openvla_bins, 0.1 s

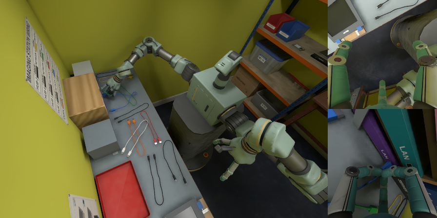R -423 -110 1096, -67 60 44, -67 -75 1, 1, tips 0 -9 133, 5 3 130, -7 8 132. L 263 203 604, -9 56 82, -50 -74 45, 142, tips 0 82 147, 71 -41 147, -71 -41 147. Base. Camera 1714, 9 -56 -82

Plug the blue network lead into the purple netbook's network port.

129 128 128 128 128 128 0 128 123 131 133 131 131 122 131 131 128 128 128 128 128 128 255 128 128 128 128 128 128 128 128 128 128 128 128
